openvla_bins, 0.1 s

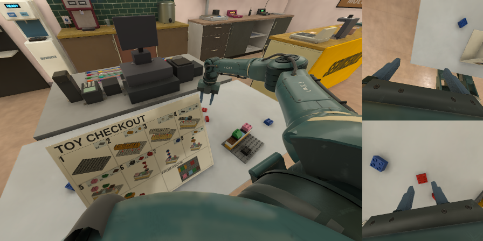R 144 -110 729, -1 72 70, 94 25 -24, 45. L -462 230 130, 0 71 70, 88 -33 34, 110. Base. Head -29 45. Camera 503, 0 -71 -70

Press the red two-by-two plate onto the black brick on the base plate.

128 130 130 128 127 127 104 128 128 128 128 128 128 255 128 128 128 128 128
